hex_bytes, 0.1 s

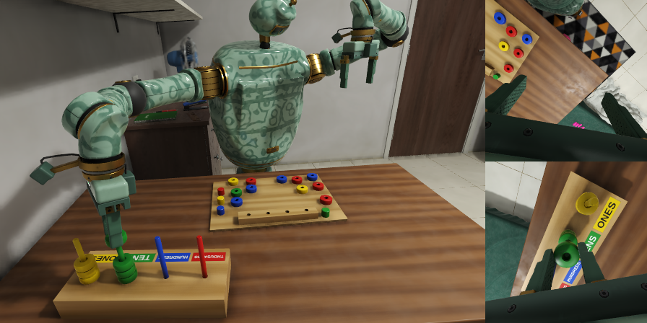R -255 317 396, -9 99 -9, -60 2 80, 34. L 362 151 904, 1 100 0, 87 0 49, 110. Camera 477, -2 42 91, 100 5 0

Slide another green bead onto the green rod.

7EF7FF86B800800800FFF800800800800800800000
